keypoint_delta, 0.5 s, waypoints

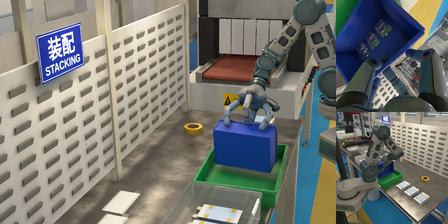R 241 603 1510, -37 53 -76, -24 -85 -47, 0, tips 0 -24 162, 60 0 158, 0 -16 131, -60 0 158. Camera 798, -1 34 94, 100 3 0

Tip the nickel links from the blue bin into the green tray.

R518525535488462478491458484t500522490i500500500m500494496r500500500
